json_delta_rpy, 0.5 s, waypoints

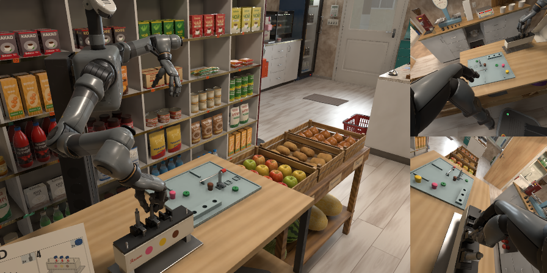R 240 -690 1041, -2 2 -100, 95 32 -1, 5, tips 16 34 124, 24 55 125, 6 55 124, -14 43 57. L 320 -35 1220, -37 -12 -92, -69 69 19, 96, tips 17 13 122, 29 -106 123, 6 -107 125, -18 -107 121. Base. Camera 259 -1512 1616, 16 90 -40, 99 -17 0

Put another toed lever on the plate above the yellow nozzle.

{"right": {"grip": 0.15, "thumb": {"thumb_x": -0.2, "thumb_y": -5.0, "thumb_z": 0.2}, "index": {"index_x": 0.6, "index_y": 6.4, "index_z": 0.3}, "middle": {"middle_x": 0.0, "middle_y": 6.0, "middle_z": 0.2}, "ring": {"ring_x": 0.3, "ring_y": -1.3, "ring_z": 0.0}}, "left": {"position": {"x": 0.0, "y": 0.2, "z": 0.3}}}
